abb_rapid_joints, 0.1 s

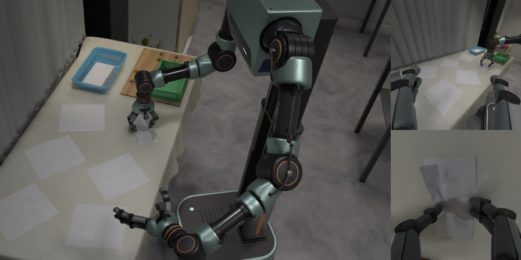R joints -1 -4 78 -5 -77 -2, 393 -206 767, 0 0 -100, 100 6 0, 49, tips 0 -33 145, 12 33 146, -12 33 146. L joints 8 43 56 121 -86 -16, 490 382 1027, 38 -89 -23, -92 -40 1, 126, tips 0 75 145, 12 -74 147, -12 -74 147. Torso joints 873. Base. Camera 627 1152 2064, -24 -69 -68, -97 23 11
T_ROB_R: MoveAbsJ [-1.5,-4.4,78.5,-4.6,-77.1,-2.4], vmax, fine, tool0;
T_ROB_R: g_MoveTo 49.4;
T_ROB_R: Set_thumb [0.0,-33.4,145.3];
T_ROB_R: Set_index [11.5,33.2,146.5];
T_ROB_R: Set_middle [-11.5,33.1,146.5];
T_ROB_L: MoveAbsJ [8.3,42.6,56.4,121.4,-85.9,-15.7], vmax, fine, tool0;
T_ROB_L: g_MoveTo 126.1;
T_ROB_L: Set_thumb [0.0,75.1,145.4];
T_ROB_L: Set_index [11.5,-74.1,146.5];
T_ROB_L: Set_middle [-11.5,-74.1,146.5];
Set_torso [873.0];
Set_base [0.0,0.0,0.0];

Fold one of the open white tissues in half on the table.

T_ROB_R: MoveAbsJ [-1.9,-4.3,78.8,-4.6,-77.1,-2.4], vmax, fine, tool0;
T_ROB_R: g_MoveTo 60.6;
T_ROB_R: Set_thumb [0.0,-38.5,145.3];
T_ROB_R: Set_index [11.5,41.2,146.5];
T_ROB_R: Set_middle [-11.5,41.2,146.4];
T_ROB_L: MoveAbsJ [8.3,42.5,56.4,121.3,-85.9,-15.6], vmax, fine, tool0;
Set_base [-0.1,-0.1,0.0];
